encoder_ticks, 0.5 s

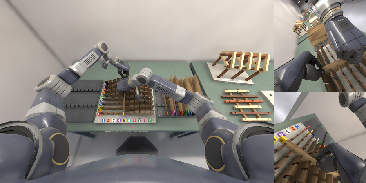R joints 19 52 -77 92 60 -59 -35, 446 93 125, 25 8 -96, -4 100 7, 1, tips 15 39 124, 24 55 125, 7 54 125, -10 43 56, -22 42 51. L joints 27 72 -75 57 100 -79 -63, 558 94 150, -7 2 -100, -1 100 2, 0, tips 16 -40 124, 17 -55 125, 6 -45 62, -10 -43 56, -22 -42 51. Torso joints 673. Base. Head 0 57. Camera 104 0 664, 54 0 -84, 0 -100 0
2266,2642,1175,3090,2736,1380,1655,1,15,39,124,24,55,125,7,54,125,-10,43,56,-22,42,51,2356,2867,1197,2699,3187,1152,1326,0,16,-40,124,17,-55,125,6,-45,62,-10,-43,56,-22,-42,51,673,0,0,2048,2049,2700

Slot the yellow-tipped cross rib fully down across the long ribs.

2267,2638,1171,3088,2733,1383,1653,0,15,38,124,24,56,125,7,55,125,-10,43,56,-21,41,51,2356,2864,1194,2698,3187,1156,1324,0,21,-59,117,19,-37,117,6,-45,62,-10,-43,56,-21,-41,52,673,0,0,2048,2049,2699
